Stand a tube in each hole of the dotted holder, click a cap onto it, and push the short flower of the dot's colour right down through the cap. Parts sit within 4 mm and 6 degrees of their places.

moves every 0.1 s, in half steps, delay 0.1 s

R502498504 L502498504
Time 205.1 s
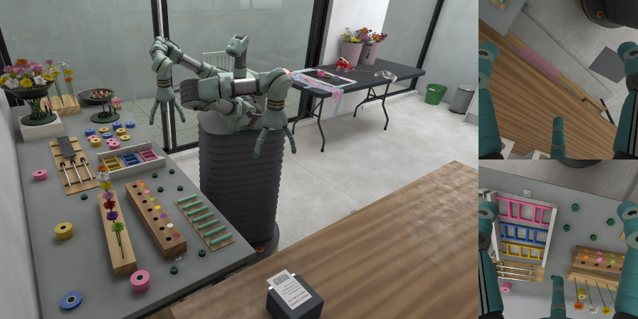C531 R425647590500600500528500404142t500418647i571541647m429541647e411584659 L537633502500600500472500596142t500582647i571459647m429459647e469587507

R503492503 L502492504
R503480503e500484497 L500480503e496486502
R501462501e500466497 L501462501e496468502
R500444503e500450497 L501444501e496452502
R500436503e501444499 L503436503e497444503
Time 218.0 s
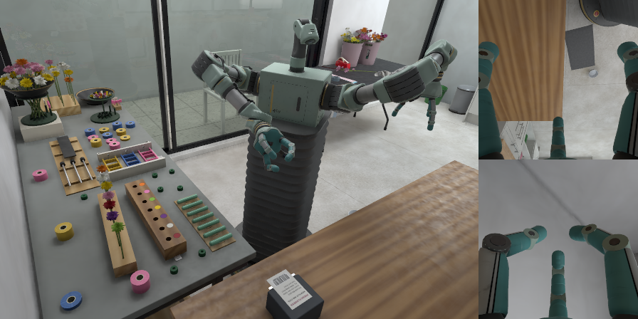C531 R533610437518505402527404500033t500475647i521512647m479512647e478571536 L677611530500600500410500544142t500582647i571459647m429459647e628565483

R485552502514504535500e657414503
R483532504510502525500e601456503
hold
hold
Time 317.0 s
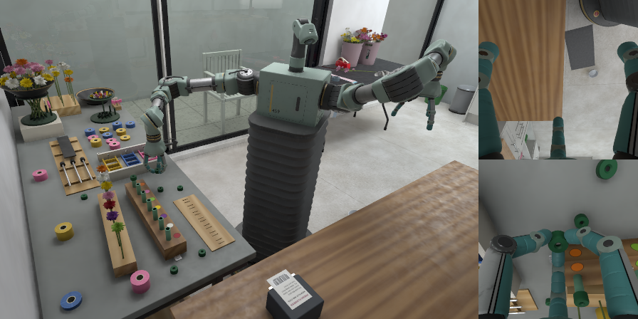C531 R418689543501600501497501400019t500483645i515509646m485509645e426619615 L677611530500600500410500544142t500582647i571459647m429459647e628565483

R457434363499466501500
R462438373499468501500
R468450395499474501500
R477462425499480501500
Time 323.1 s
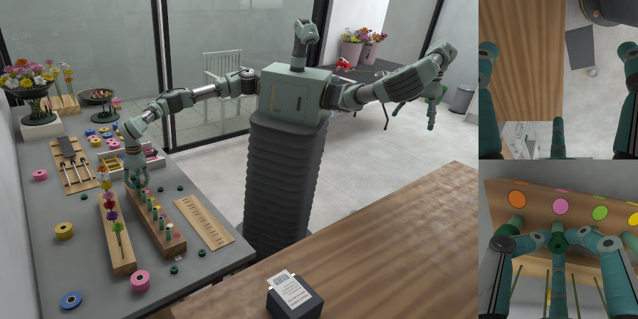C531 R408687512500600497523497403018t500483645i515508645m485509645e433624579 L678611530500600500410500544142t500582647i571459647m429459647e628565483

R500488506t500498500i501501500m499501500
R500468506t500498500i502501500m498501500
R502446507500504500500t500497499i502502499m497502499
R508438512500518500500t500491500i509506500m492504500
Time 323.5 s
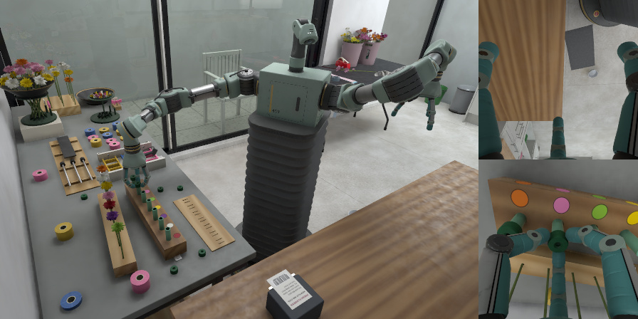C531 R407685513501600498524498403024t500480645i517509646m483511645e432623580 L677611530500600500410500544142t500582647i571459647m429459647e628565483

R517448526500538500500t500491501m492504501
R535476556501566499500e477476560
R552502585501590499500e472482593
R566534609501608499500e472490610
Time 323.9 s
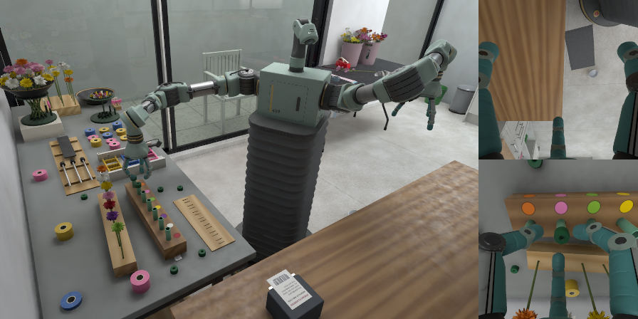C531 R411677518500600498498498400042t500471646i525515646m475515646e429618585 L677611530500600500410500544142t500582647i571459647m429459647e629565483

R569558612501616499500
R553584587503612497500
R533598552503602497500
R515594522501576499500
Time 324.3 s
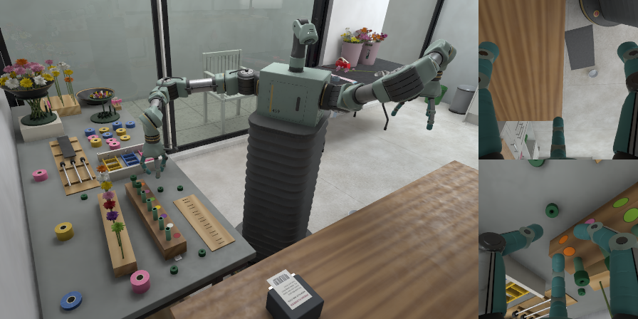C531 R422688535500600499437499422043t500470646i526515646m475515646e426617604 L677611530500600500410500544142t500582647i571459647m429459647e628565483

R506578508501550499500
R503546503500524500500
hold
R501500501
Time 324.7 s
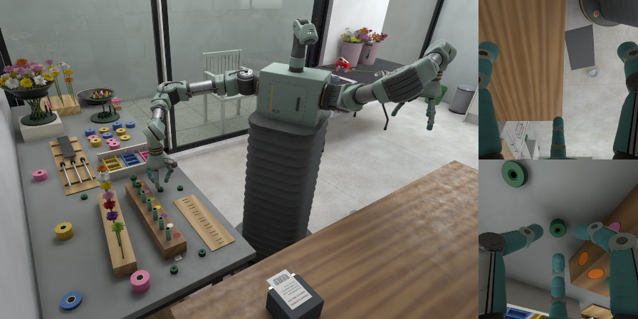C531 R423701536500600500417500444043t500470646i526515646m475515646e427623604 L677611530500600500410500544142t500582647i571459647m429459647e628565483

hold
hold
hold
hold
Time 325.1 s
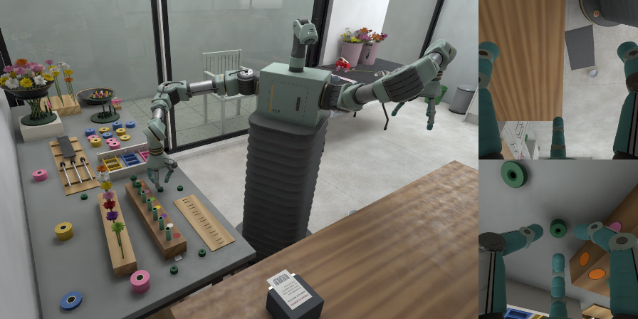C531 R423701536500600500417500444043t500470646i526515646m475515646e427623604 L677611530500600500410500544142t500582647i571459647m429459647e628565483

R503516500t500504500i497498500m503498500
R503532500
R503542500
R501536501t500502499i497498499m503498499
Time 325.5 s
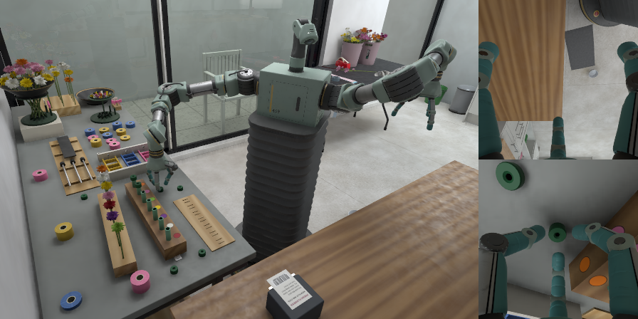C531 R423704536500600500417500444038t500474646i524514646m477513646e427624604 L677611530500600500410500544142t500582647i571459647m429459647e628565483

R501520501t500510497i487493495m513492495
Rt500502499i497498499m503498499
R501500501t500508497i489494496m510494496
Rt500495502i506503503m493504503
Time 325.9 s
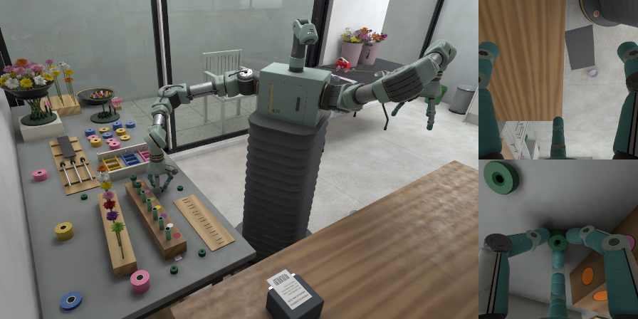C531 R423708536500600500417500444024t500479645i517510644m484509644e428626603 L677611530500600500410500544142t500582647i571459647m429459647e628565483

Ri507504503m492505503
Rt500493503i508505504m491506504
R501492501t500493501i507504501m493504501
R501470501t500495500i504502500m496502500
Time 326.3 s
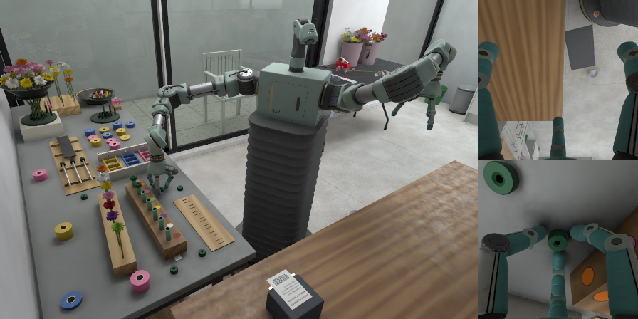C531 R423709536500600500417500444037t500474647i523513647m477514647e428626603 L677611530500600500410500544142t500582647i571459647m429459647e628565483

R500448503500504500500
R500440503500516500500
R500450503500528500500
R501478501500530500500
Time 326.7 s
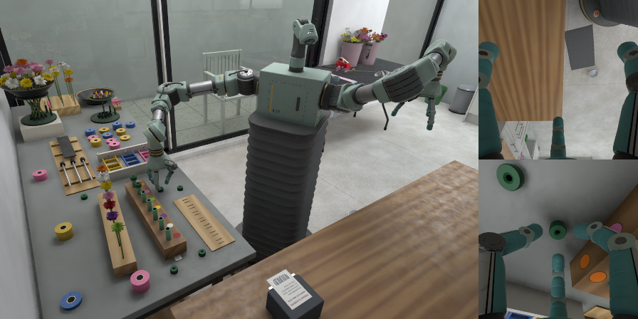C531 R423701536500600500414500448045t500470647i526515647m474515647e427623604 L677611530500600500410500544142t500582647i571459647m429459647e628565483

R501502501500522500500m501500500
R501512501500512500500
hold
Ri499500500
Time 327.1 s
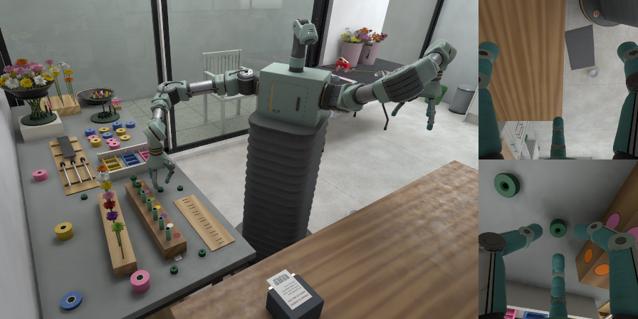C531 R423701536500600500408500460045t500470647i526515647m474515647e427623604 L677611530500600500410500544142t500582647i571459647m429459647e628565483

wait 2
R503516503t500505500i496498500m504498500
R503534503t500506498i492495497m508495497
R503542503t500503500i497498500m503498500
R501536501t500506498i492495497m508495497
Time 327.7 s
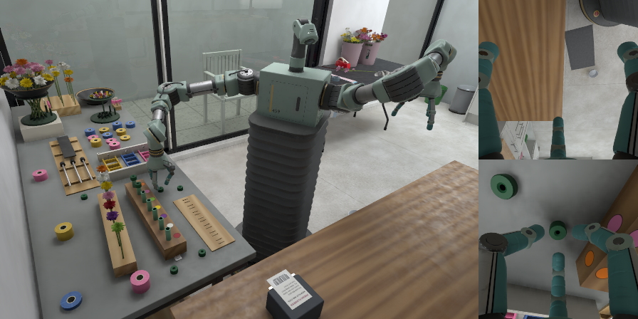C531 R423703536500600500408500460037t500473646i523513646m477513646e427624604 L677611530500600500410500544142t500582647i571459647m429459647e628565483

R501520501t500513495i484491492m516490492
Rt500502500i497498499m503498499
Rt500495502i507504503m493504503
Rt500494503i509506504m492505504
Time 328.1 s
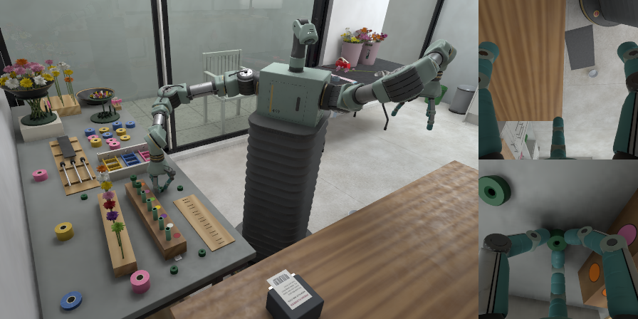C531 R423708536500600500408500460021t500479644i515508643m485509644e428626603 L677611530500600500410500544142t500582647i571459647m429459647e628565483

Rm493504503
Rt500503501i498499501m502499501
Rt500506500i495497500m505497500
R501496501t500506499m506497499
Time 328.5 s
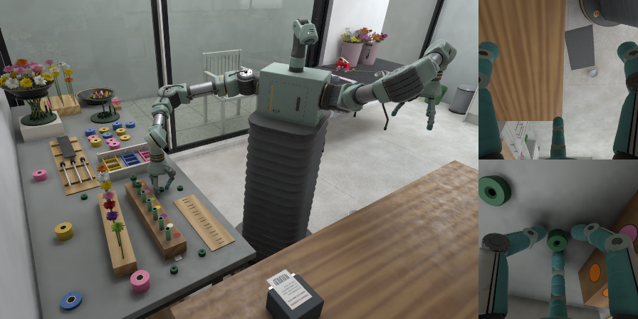C531 R423708536500600500408500460036t500475647i523513647m477513647e428626603 L677611530500600500410500544142t500582647i571459647m429459647e628565483

Rt500506499i495497499m506497499
Rt500505500i495497500m505497500
Rt500502500i495497500m502499500
R500494500t500508496i489493494m511493494
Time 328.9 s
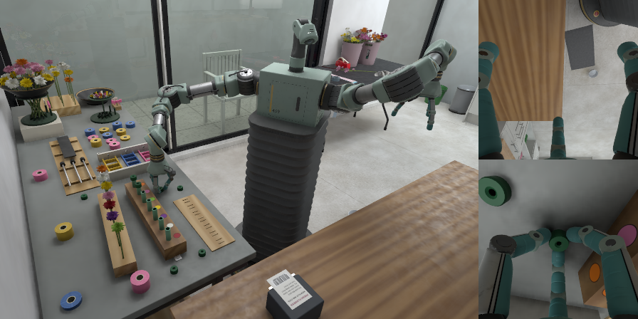C531 R423708536500600500408500460023t500481647i517510647m483510647e428626603 L677611530500600500410500544142t500582647i571459647m429459647e628565483

R501472501500498500500t500517490i478487485m523487485
R500444497500496500500t500525485i470483476m531482476
R498404482500486500500t500524486i471484478m530483477
R492380458500476500500i472484479
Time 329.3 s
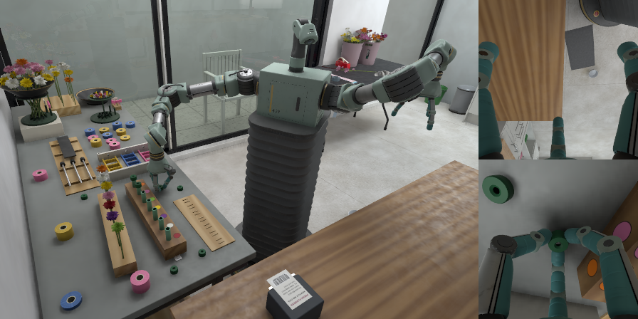C531 R423705536500600500409500459019t500483646i515509646m485508646e427625603 L677611530500600500410500544142t500582647i571459647m429459647e628565483

R486376420500468500500t500523487m530484478
R482392386500466500500
R480416362500466500500
R478434358500468500500
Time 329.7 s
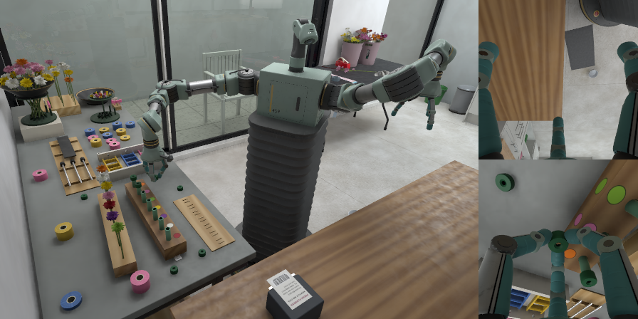C531 R421685525500600500416500445019t500483646i515509646m484508646e427618594 L677611530500600500410500544142t500582647i571459647m429459647e628565483

R481452382500476500500
R486466414499482501500
R492478455
hold
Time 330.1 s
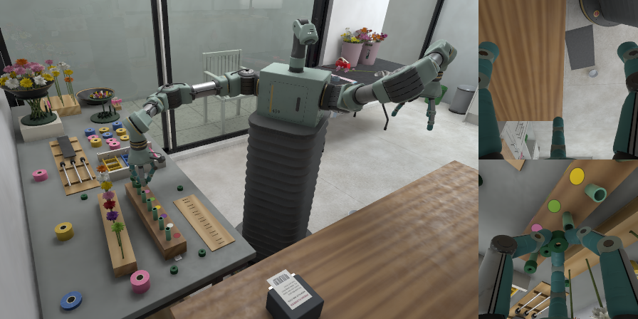C531 R417676503501600500426501432019t500483646i515509646m485508646e435615571 L677611529500600500410500544142t500582647i571459647m429459647e628565483

hold
hold
hold
hold
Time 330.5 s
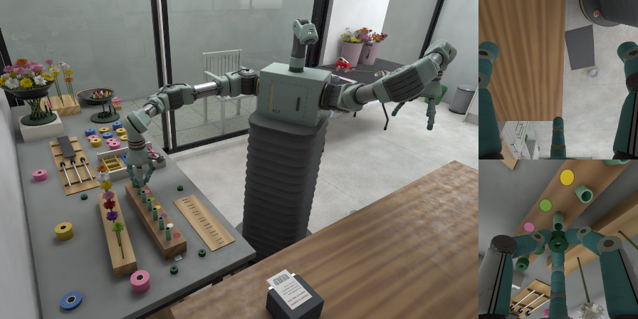C531 R416675500500600499428500431019t500483646i515509646m485508646e436614569 L677611530500600500410500544142t500582647i571459647m429459647e629565483

hold
R502498504
hold
hold
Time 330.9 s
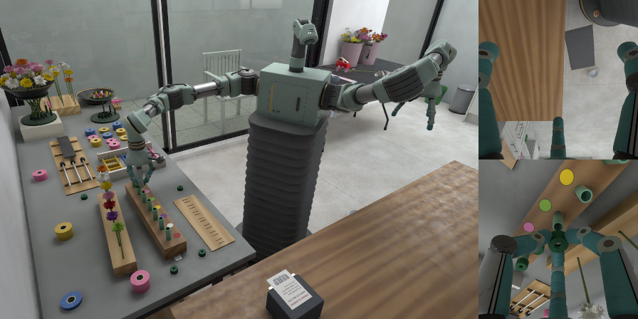C531 R416675500500600499428500431019t500483646i515509646m485508646e436614569 L677611530500600500410500544142t500582647i571459647m429459647e629565483

R500498503
hold
Ri473483480
hold
R502510504
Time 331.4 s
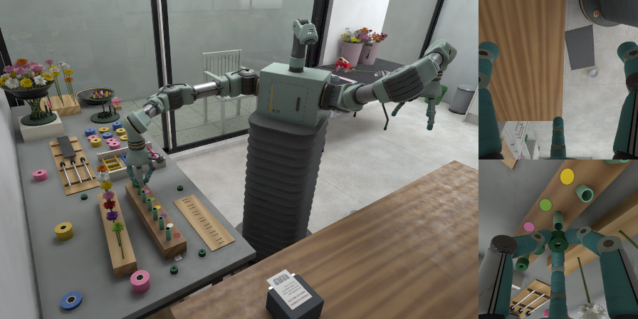C531 R416675500500600499428500431019t500483646i515509646m485508646e436614569 L677611530500600500410500544142t500582647i571459647m429459647e629565483

R503532503499500504500
R502546504
R501542501
R500528503499500501500
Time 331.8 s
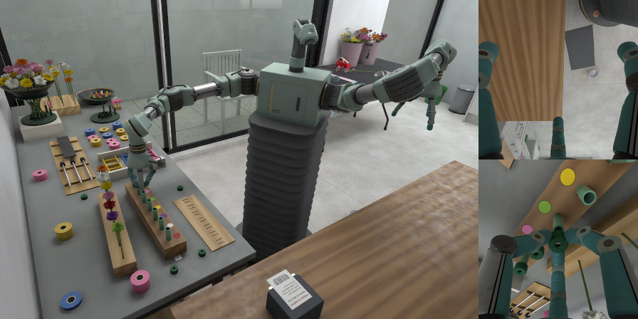C531 R416680500498600499428498431019t500483646i515508646m485509646e436617569 L677611530500600500410500544142t500582647i571459647m429459647e629565483

R501516501
R502512504
R500510503
R500510503
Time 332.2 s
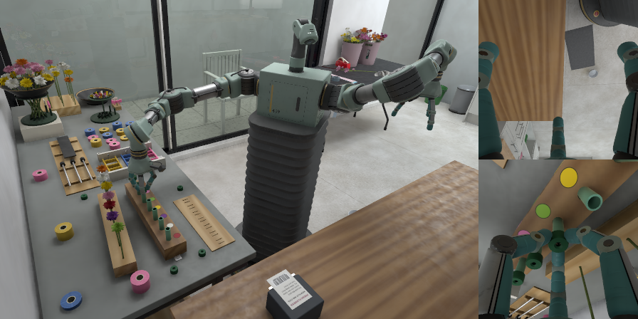C531 R416684500498600499428498431019t500483646i515508646m485509646e436619569 L677611530500600500410500544142t500582647i571459647m429459647e629565483

hold
hold
hold
R503510503t500527483i468482475m533481472
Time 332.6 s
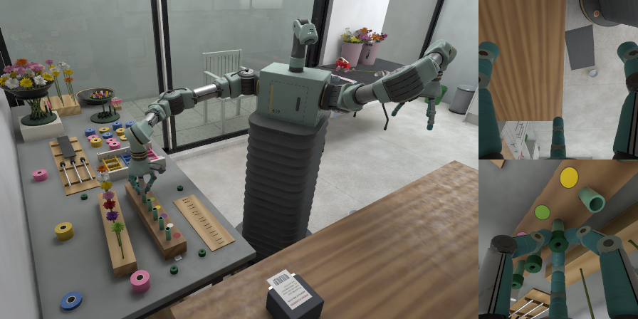C531 R416686500498600499428497431019t500483646i515508646m485509646e436620569 L677611530500600500410500544142t500582647i571459647m429459647e629565483

R502522504t500529481i466481472m536479469
R502532504t500530480i465481471m536479468
R500534503
R500534503i465480470
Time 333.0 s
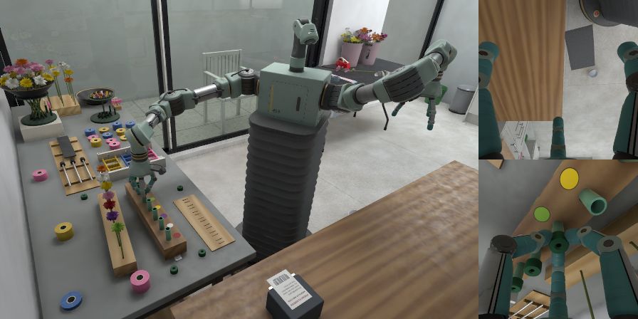C531 R416687500497600498428497431018t500484645i515509645m485509645e437621569 L678611530500600500410500544142t500582647i571459647m429459647e629565483

hold
hold
hold
hold
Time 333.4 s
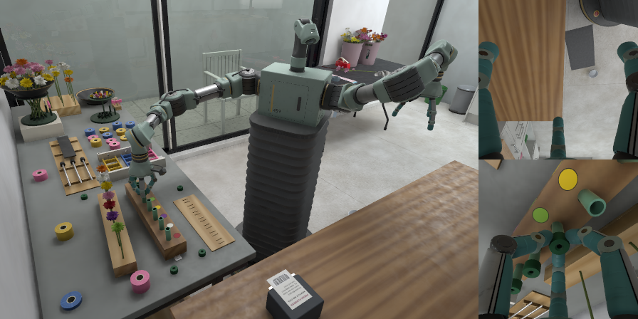C531 R416688500497600497427496431018t500484644i515509645m485509645e437622568 L678611530500600500410500544142t500582647i571459647m429459647e628565483

R500518506t500522487i471483479m529483479
R500506506t500508497i489493495m511493495
R500498506t500499500i500500501m500500501
R500488506t500498500i501501500m499501500
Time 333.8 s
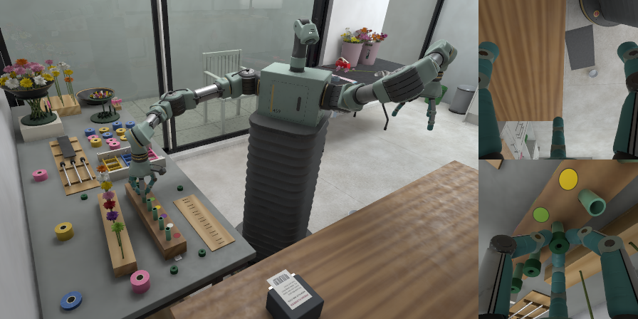C531 R416687500497600498428497431020t500483645i515510645m484509645e437621568 L678611530500600500410500544142t500582647i571459647m429459647e628565483

R500470506t500497500i502501500m498501500
R503450508500498500500t500497499i503502499m498502499e493468505
R512444519499496499500t500490501i508505500m492505500
R524456539500494500500
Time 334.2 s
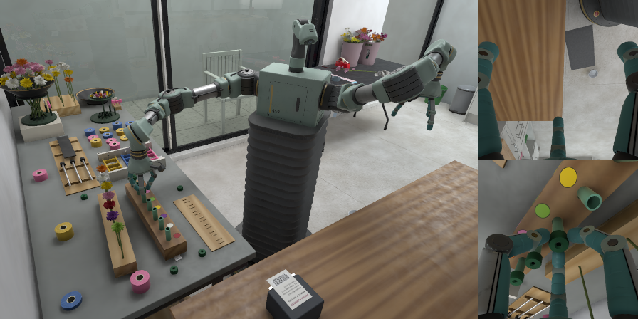C531 R416682500498600499428497431027t500479645i518511645m482511645e436619569 L677611530500600500410500544142t500582647i571459647m429459647e628565483

R544490567501490499500i506503501
R559522592501488499500t500497501m497501501
R573550610503486497500
R577560617503486497500
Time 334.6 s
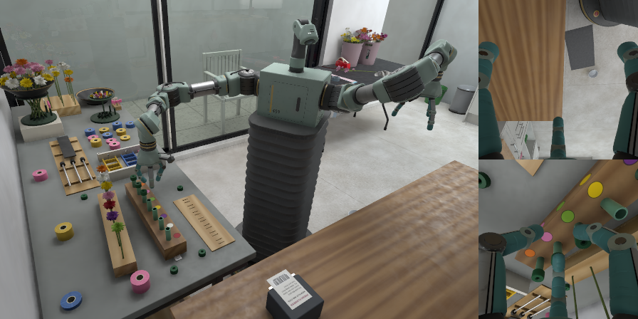C531 R426683514498600499433498426043t500471647i525515646m474515646e429617585 L677611530500600500410500544142t500582647i571459647m429459647e628565483

R577564617503488497500
R576562613503488497500
R568556600501490499500
R557548582501490499500
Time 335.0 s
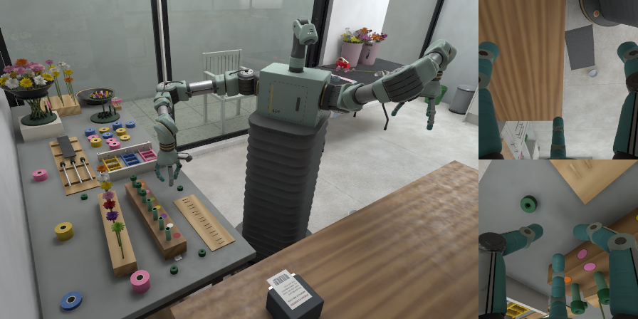C531 R438693531499600500438499422043t500470647i525515646m474515647e427620598 L677611530500600500410500544142t500582647i571459647m429459647e628565483

R536540555
R520534529500496497500i501500500
R508522510
R503510503
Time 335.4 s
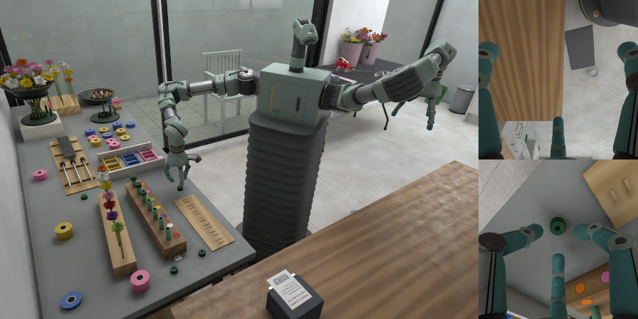C531 R444700540500600500441500419044t500470647i526515646m474515647e427624606 L677611530500600500410500544142t500582647i571459647m429459647e628565483

R501500501
hold
hold
hold
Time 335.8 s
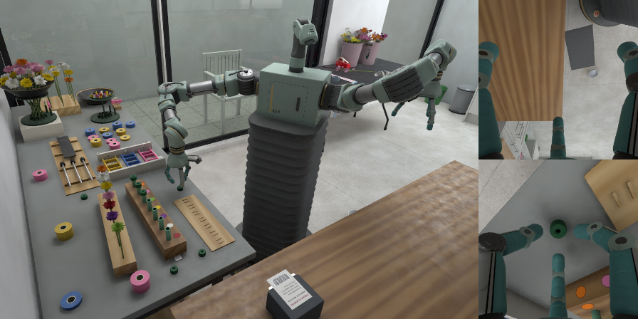C531 R444701540500600500441500419044t500470647i526515646m474515647e427624606 L677611530500600500410500544142t500582647i571459647m429459647e628565483

hold
R501516501t500504500i496498500m504498500
R501534501t500507498i492496497m508495497
R501544501501500501500t500503500i498499500m503498500
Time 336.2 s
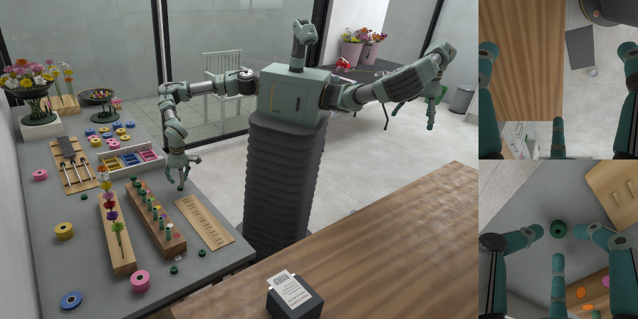C531 R444703540500600500441500419037t500474646i523513646m477513646e427625606 L677611530500600500410500544142t500582647i571459647m429459647e628565483

R501536501t500506498i493496497m508495497
R501520501t500513495i484491493m516491492
R500508503t500502499i498498499m503498499
Rt500494502i506503503m493504503
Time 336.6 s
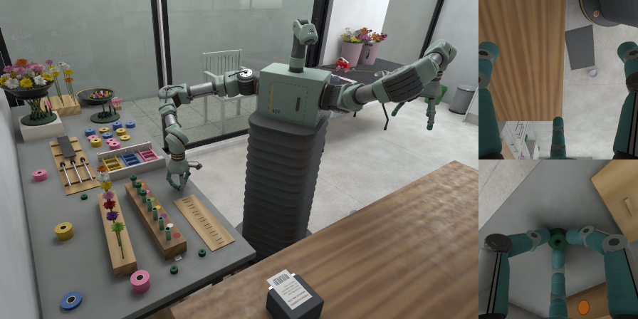C531 R445708540500600501441500419020t500481644i516509643m485508643e428627604 L677611530500600500410500544142t500582647i571459647m429459647e628565483

Rt500493503i508504504m491506504
hold
Rt500499501i502501501m498502501
Ri499500500
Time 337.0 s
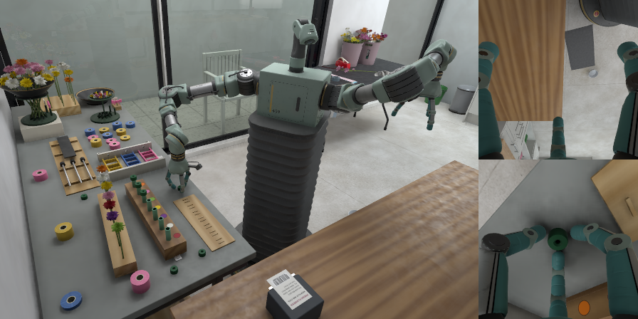C531 R444708540500600501441500419037t500474647i523513647m477513647e428628605 L677611530500600500410500544142t500582647i571459647m429459647e628565483

Rm501499500
R500496500
hold
hold
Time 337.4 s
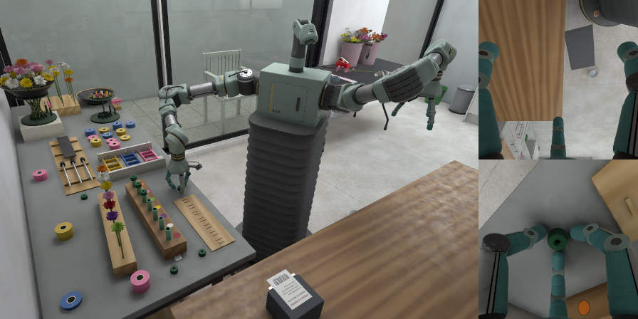C531 R444708540500600501441500419035t500474647i522513647m478513647e428628605 L677611530500600500410500544142t500582647i571459647m429459647e628565483

hold
hold
hold
hold
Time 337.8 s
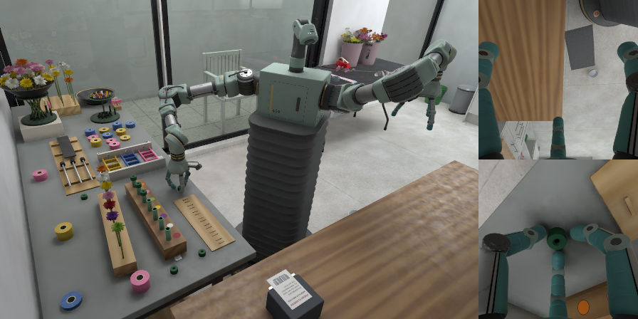C531 R444708540500600501441500419035t500474647i522513647m478513647e428627604 L677611530500600500410500544142t500582647i571459647m429459647e628565483

R501496501t500505500i496498500m504498500
Rt500506500i495497500
Rt500506500m505497500
R501498501t500506500i495497500m505497500
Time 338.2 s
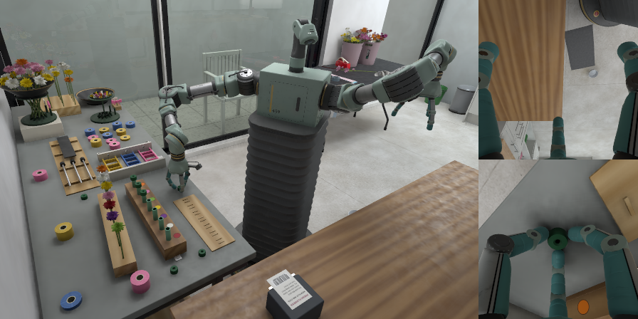C531 R444708540500600501441500419027t500479647i519511647m481511647e428627604 L677611530500600500410500544142t500582647i571459647m429459647e628565483

Rt500506500i495497500m505497500
R501496501t500501500i499499500m502499500
R500478503t500510495i488492493m512493493
R500454503t500519489i476486484m524486484
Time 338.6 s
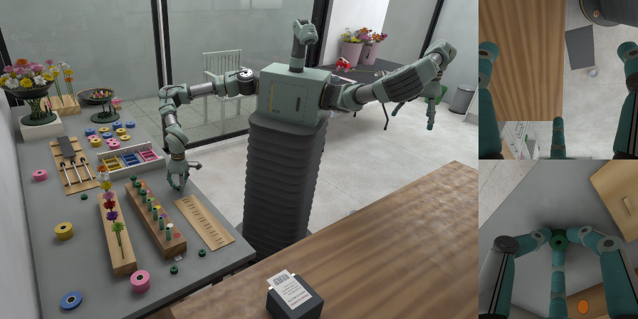C531 R444708540500600501441500419023t500482648i517510648m483510648e428627604 L677611530500600500410500544142t500582647i571459647m429459647e628565483

R500418503t500526484i468482476m531482476
R501388501i469482477m530483478
R501366501t500524486
R501356501t500523486m530484478
